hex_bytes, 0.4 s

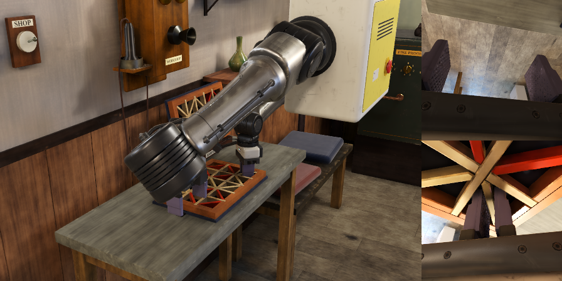R 117 640 1400, 0 100 0, -24 0 97, 11. L -58 529 999, 1 100 1, 52 -1 85, 94. Camera 668, 0 35 94, 100 1 0

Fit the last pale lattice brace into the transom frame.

7FF7FB6E1800800800E36800800800800800800004
